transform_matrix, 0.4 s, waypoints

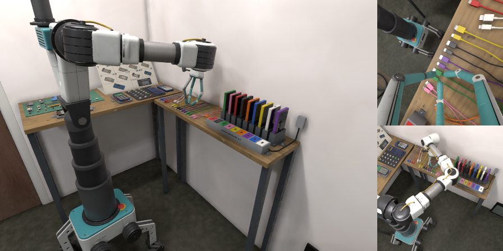R 564 -84 910, -29 3 -96, 95 -10 -30, 20, tips 0 -17 199, 14 8 200, -14 8 200. Base. Camera -181 -922 1358, 58 66 -47, 75 -66 0
matrix: 0.107 0.950 -0.294 0.564 0.994 -0.104 0.026 -0.084 -0.006 -0.296 -0.955 0.910; gripper: 0.020; thumb: 0.000 -0.017 0.199; index: 0.014 0.008 0.200; middle: -0.014 0.008 0.200
base: 0.000 0.000 0.000

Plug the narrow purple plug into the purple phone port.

matrix: 0.056 0.948 -0.314 0.561 0.998 -0.056 0.011 -0.080 -0.007 -0.314 -0.949 0.906; gripper: 0.021; thumb: 0.000 -0.017 0.200; index: 0.015 0.008 0.200; middle: -0.014 0.009 0.200
